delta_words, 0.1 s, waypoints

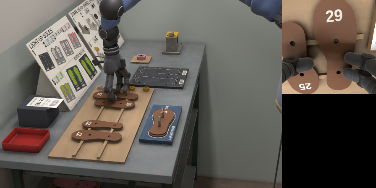R -111 760 1701, 9 100 -1, 36 -3 93, 52, tips 0 -38 161, 15 36 163, -15 36 163. Camera 789, -1 41 91, 100 3 0

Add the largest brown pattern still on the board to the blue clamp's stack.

R up 3 away 4 ccw 1 tipleft 1 close 1t500500500m500500500
